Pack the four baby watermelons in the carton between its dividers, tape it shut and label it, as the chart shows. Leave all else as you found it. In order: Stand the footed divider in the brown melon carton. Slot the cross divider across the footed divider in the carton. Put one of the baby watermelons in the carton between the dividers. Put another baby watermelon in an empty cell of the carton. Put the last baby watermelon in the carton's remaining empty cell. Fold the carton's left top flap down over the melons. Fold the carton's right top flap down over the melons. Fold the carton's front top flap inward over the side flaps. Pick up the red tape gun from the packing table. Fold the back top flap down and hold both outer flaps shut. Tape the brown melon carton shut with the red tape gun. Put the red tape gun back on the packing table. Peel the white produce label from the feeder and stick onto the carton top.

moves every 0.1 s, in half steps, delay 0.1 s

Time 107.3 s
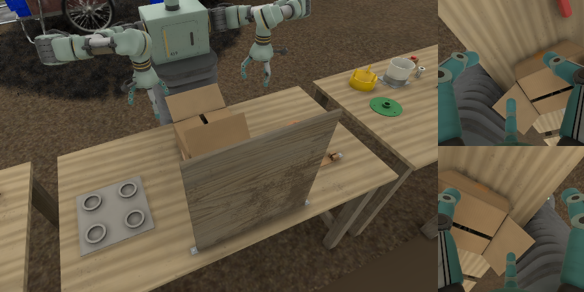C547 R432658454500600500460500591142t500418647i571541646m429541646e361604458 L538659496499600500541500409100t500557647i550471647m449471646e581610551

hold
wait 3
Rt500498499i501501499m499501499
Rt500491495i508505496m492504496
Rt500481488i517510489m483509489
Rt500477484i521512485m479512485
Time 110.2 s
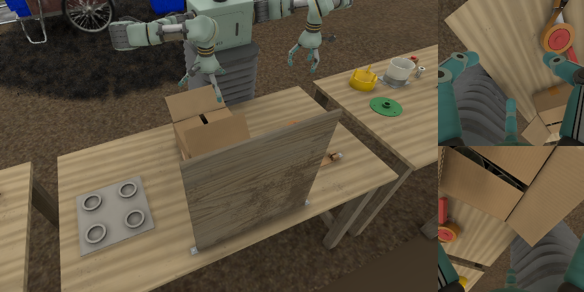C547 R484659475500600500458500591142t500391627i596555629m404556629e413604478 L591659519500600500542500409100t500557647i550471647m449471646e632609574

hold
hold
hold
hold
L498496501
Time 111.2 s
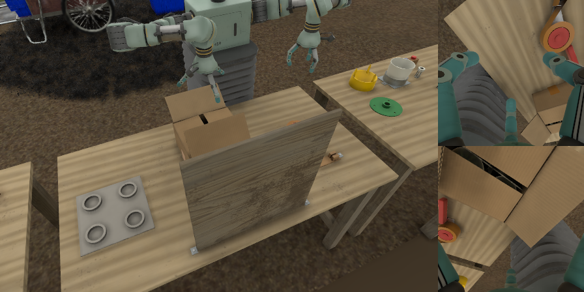C547 R484659475500600500458500591142t500391627i596555629m404556629e413604478 L590658519500600500542500409100t500557647i550471647m449471646e632609575

R530506491498520504500
R563514482497540507500
R592522472500556510500
R616532468501566512500
R628538464501570512500
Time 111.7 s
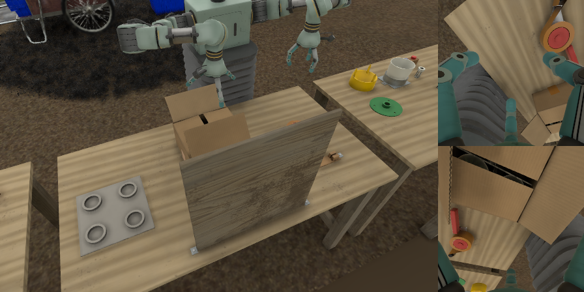C547 R496662471495600500484499599142t500391627i596555629m404556629e429604473 L590658519500600500542500409100t500557647i550471647m449471646e632609575

R632542466501566509500
R632544466502560506500
R630548468502554503500
R628550469504548502500
R627554470504546499500
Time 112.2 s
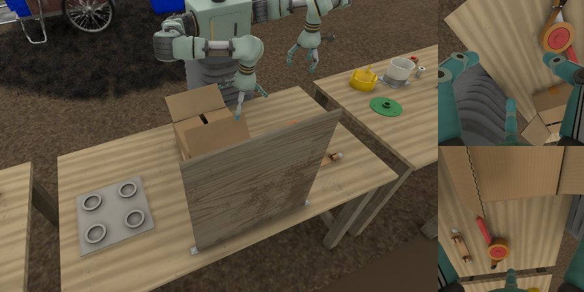C547 R520670464491599505523497597142t500391627i596555629m404556629e453609469 L590659519500600500542500409100t500557647i550471647m449471646e632609575

R626556473503546498500
R622562478501548497500
R620566481497552495500
R615574488493556493500
R611580493490558492500
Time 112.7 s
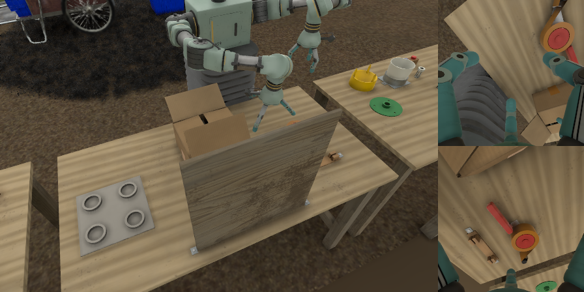C547 R546683459494599510554495584142t500391627i596555629m404556629e479620472 L590659519500600500542500409100t500557647i550471647m449471646e632609575

R603584498486560493500
R595584501484560494500
R575568505485550496500
R554550505489538498500
R529526504
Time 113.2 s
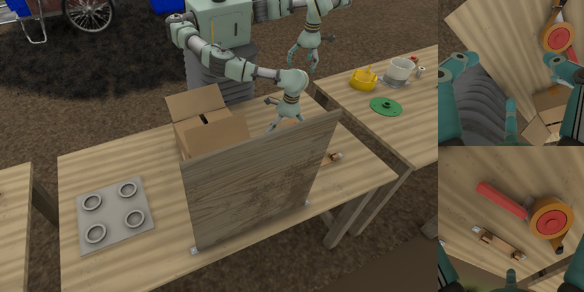C547 R567700458499600502583500556142t500391627i596555629m404556629e501634482 L590659519500600500542500409100t500557647i550471647m449471646e632609575

hold
R499502503
hold
hold
hold
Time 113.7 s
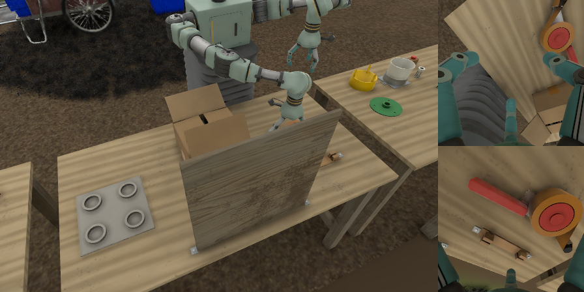C547 R569702458500600500585500552142t500391627i596555629m404556629e503636484 L590659519500600500542500409100t500557647i550471647m449471646e632609575

hold
hold
R494496502
R492496503
hold
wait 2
